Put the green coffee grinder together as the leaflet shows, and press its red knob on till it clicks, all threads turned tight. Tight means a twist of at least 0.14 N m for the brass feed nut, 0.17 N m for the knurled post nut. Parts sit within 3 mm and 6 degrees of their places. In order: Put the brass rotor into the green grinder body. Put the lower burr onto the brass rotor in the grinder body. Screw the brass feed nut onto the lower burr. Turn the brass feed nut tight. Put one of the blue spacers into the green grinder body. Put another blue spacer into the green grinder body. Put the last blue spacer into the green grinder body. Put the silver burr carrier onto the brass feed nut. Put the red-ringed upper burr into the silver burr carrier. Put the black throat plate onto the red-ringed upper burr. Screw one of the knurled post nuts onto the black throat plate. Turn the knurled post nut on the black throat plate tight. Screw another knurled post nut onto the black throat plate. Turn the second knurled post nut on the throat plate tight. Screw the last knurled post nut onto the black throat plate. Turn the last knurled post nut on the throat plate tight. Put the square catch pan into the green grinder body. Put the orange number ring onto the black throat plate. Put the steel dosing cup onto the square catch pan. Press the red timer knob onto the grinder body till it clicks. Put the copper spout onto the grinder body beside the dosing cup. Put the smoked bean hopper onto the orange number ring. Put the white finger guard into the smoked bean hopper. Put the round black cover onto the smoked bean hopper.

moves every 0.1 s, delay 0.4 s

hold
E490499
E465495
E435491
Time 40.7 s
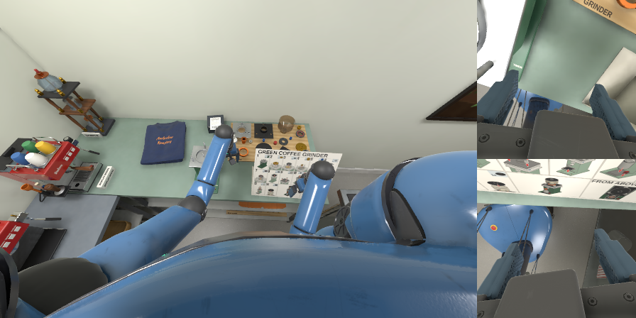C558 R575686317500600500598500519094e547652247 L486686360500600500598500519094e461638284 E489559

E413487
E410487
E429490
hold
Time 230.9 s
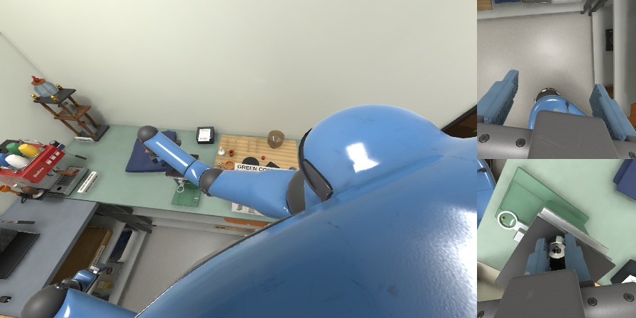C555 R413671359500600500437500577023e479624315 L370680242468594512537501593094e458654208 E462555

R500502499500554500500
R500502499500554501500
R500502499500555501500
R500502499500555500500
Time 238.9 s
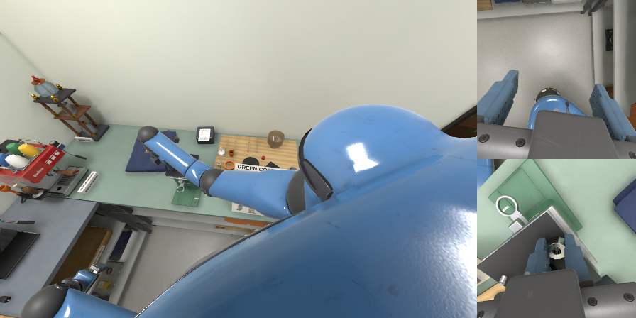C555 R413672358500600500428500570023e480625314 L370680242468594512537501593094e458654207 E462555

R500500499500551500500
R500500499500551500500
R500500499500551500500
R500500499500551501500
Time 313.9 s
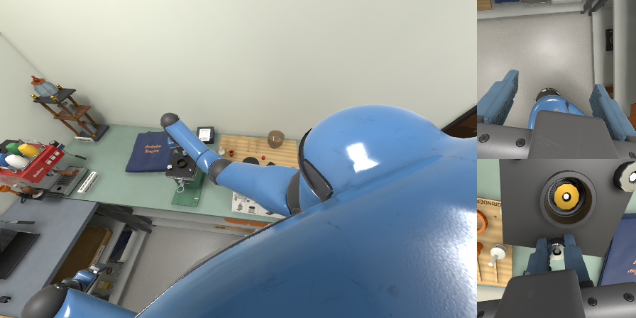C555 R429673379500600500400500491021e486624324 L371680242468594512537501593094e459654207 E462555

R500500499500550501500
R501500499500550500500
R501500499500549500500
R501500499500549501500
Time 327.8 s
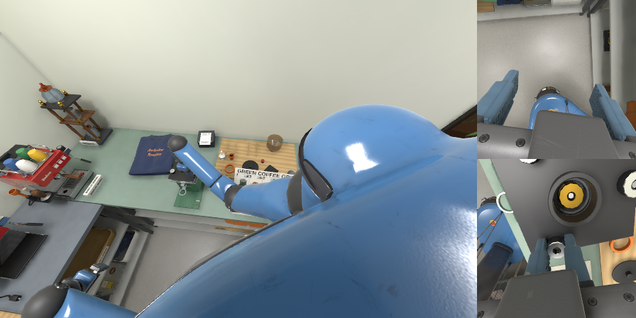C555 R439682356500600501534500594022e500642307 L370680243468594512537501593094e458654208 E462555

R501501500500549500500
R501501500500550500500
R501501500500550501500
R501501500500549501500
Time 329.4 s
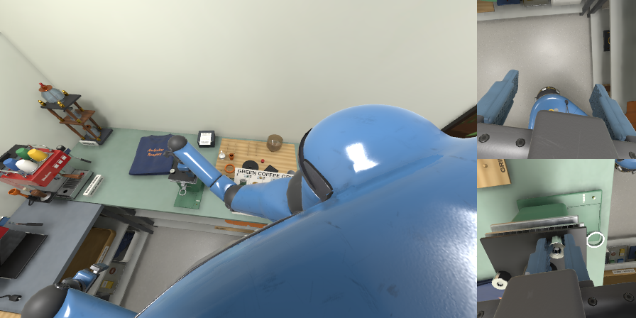C555 R439682356500600500478500402021e500641307 L371680243468594512537501593094e459654208 E462555

R501502500500500500510
hold
hold
hold
R500500500
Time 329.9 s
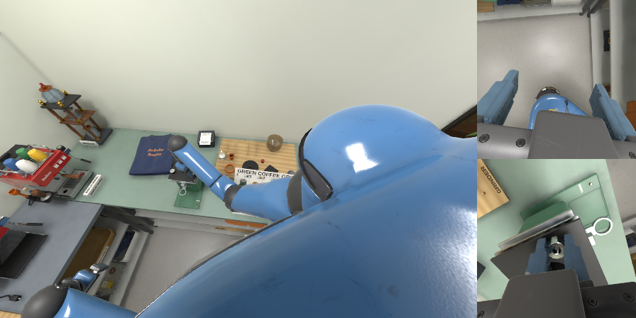C555 R439682356500600500462500408021e500641307 L370680243468594512537501593094e458654208 E462555

hold
R500499500500496500500
R500499500500478500500
R500499500500459500500
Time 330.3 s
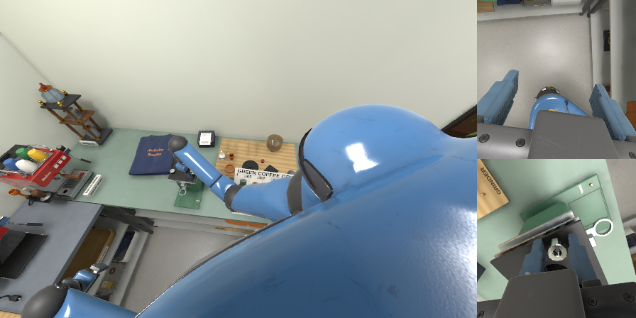C555 R440682356500600500462500408031e500642306 L370680242468594512537501593094e458654207 E462555

R500500500500450500500
R500500500500449500500
R500500500500449500500
R500500500500449500500
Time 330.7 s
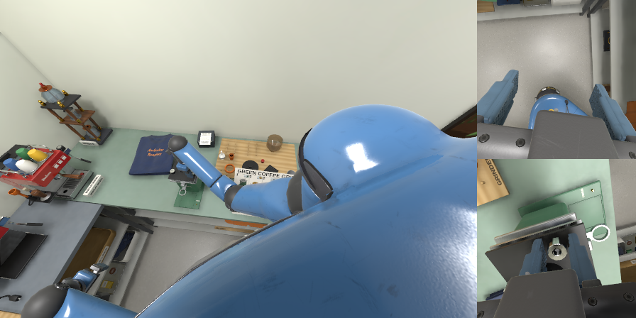C555 R440682356501600500494500400031e500641307 L370680243468594512537501593094e458654208 E462555

R500500499500449500500
R500499499500449500500
R500499500500449500500
R500500500500449500500
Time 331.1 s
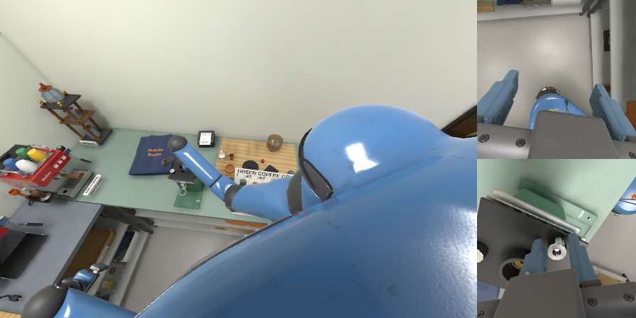C555 R439682356500600500567500425031e500641307 L370680243468594512537501593094e458654207 E462555

R500500500500449500500
R500499500500450500500
R500499500500449500500
R500500500500449500500
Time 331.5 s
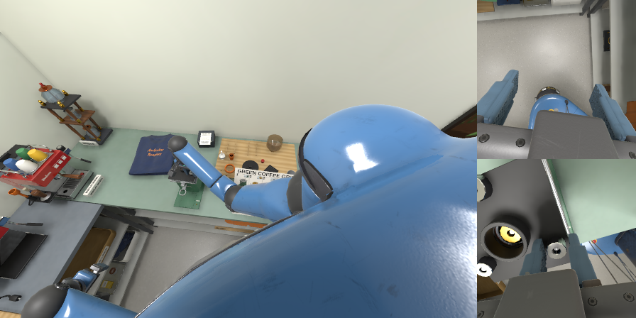C555 R439682356500600500600500495031e500642306 L370680243468594512537501593094e458654208 E462555

R500500500500449500500
R501500500500449500500
R501499500500449500500
R500499500500449500500
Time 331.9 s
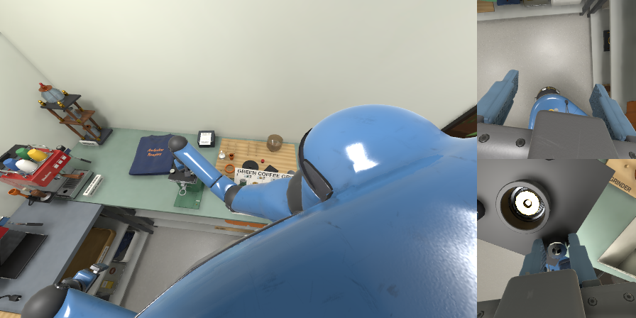C555 R439682356500600500575500566031e500642306 L370680243468594512537501593094e458654207 E462555

R500500500501449500500
R500500500501449500500
R500500499500449500500
R500499500500449500500
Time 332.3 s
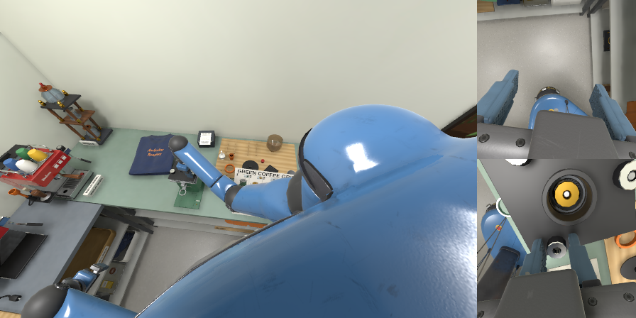C555 R439682356500600500506500600031e500642307 L370680243468594512537501593094e458654207 E462555

R500499500500449500500
R500500500500449500500
R500500500500449500500
R500499500501449500500
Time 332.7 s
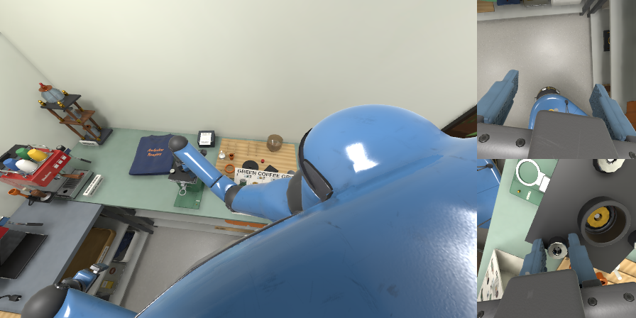C555 R439682356499600500433500575031e500642307 L370680243468594512537501593094e458654208 E462555

R500499500501449500500
R500500499500453500500
R500500500500471500500
R501500500500490500500
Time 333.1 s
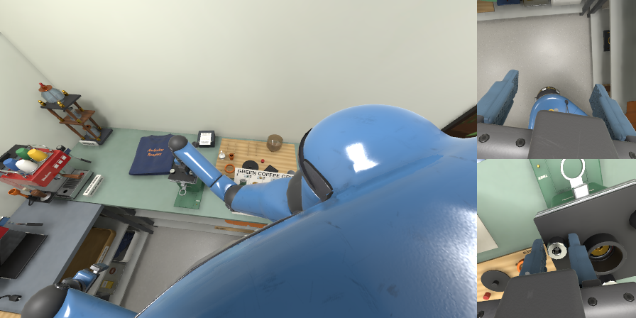C555 R439682356500600500400500506031e500641307 L370680243468594512537501593094e458654207 E462555

hold
R500500500500500500483
hold
hold
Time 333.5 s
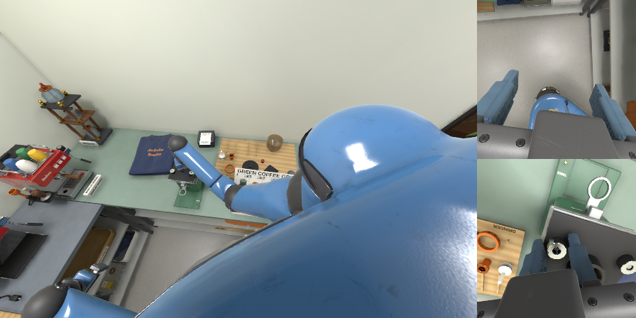C555 R439682356500600500408500461031e500642307 L370680243468594512537501593094e458654208 E462555

hold
hold
hold
R501499500500504500491
R500499500500522500500
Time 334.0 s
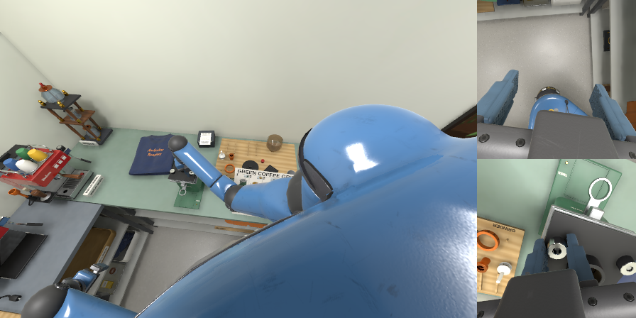C555 R439682356500600500408500461022e500641307 L370680243468594512537501593094e458654208 E462555

R500499500500541500500
R500499500500550500500
R501500500500551500500
R501500500500551500500
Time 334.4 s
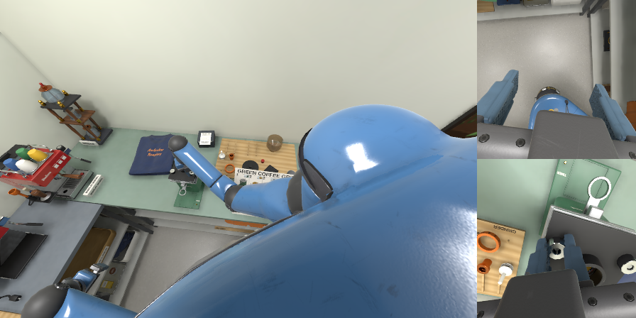C555 R440682356500600500403500475021e500642307 L371680243468594512537501593094e459654207 E462555

R501500500500551500500
R501500500500551500500
R501500500500551500500
R501500500500551500500
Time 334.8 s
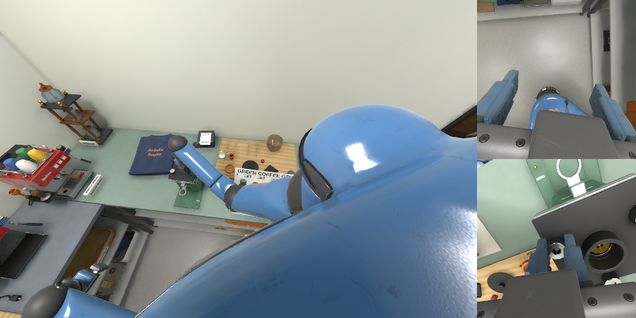C555 R439682356500600500413500549021e500642307 L371680243468594512537501593094e459654208 E462555

R501500500500551500500
R501500500500551500500
R501500500500551500500
R501500500500551500500
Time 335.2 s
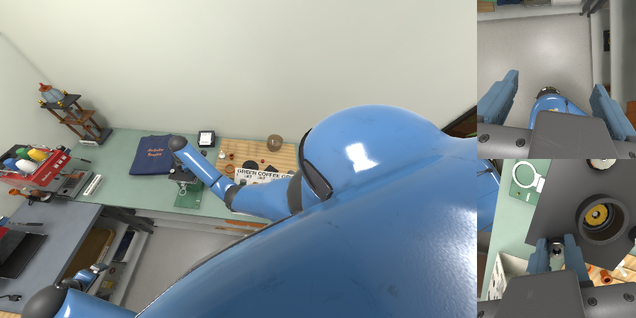C555 R439682356500600500473500596021e500642307 L371680243468594512537501593094e459654208 E462555

R501500500500551500500
R501500500500551500500
R501500500500551500500
R501500500500551500500
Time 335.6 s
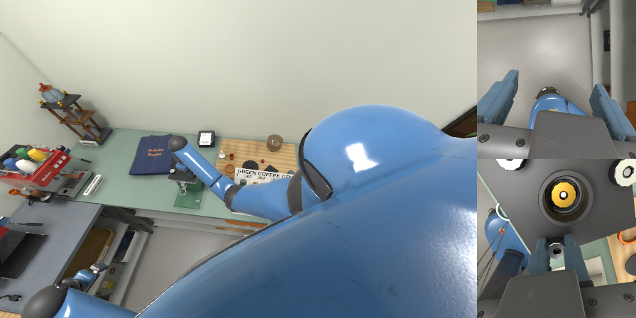C555 R439682356500600500549500587021e500642307 L371680243468594512537501593094e459654208 E462555

R501500500500551500500
R501500499500552500500
R501500499500551500500
R501500499500551500500
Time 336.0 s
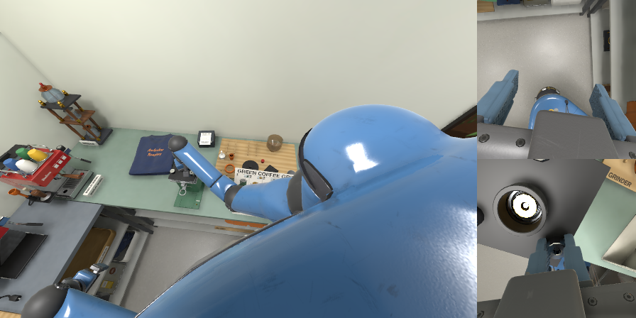C555 R439682356500600500596500527021e500642307 L371680243468594512537501593094e459654208 E462555

R501500499500551500500
R501500500500551500500
R501500500500551500500
R500500500500551500500
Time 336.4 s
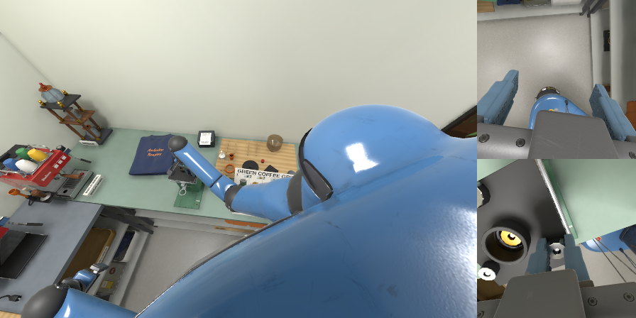C555 R440682356500600500587500450021e500642306 L371680242468594512537501593094e459654207 E462555

R500500500500551500500
R500500500500551500500
R500500500500548500500
R500500500500529500500
